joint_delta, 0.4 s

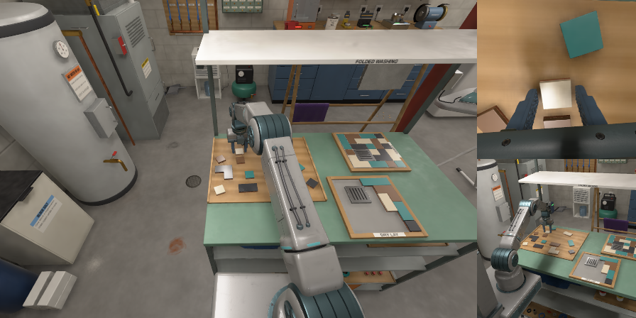R joints -13 65 2 54 -2 61 5, 727 159 25, 0 0 -100, 15 -99 0, 48. Torso joints 545. Base. Camera 4 152 717, 69 1 -72, 2 -100 0

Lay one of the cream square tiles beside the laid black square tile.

R500501500498500501500480 B500500500
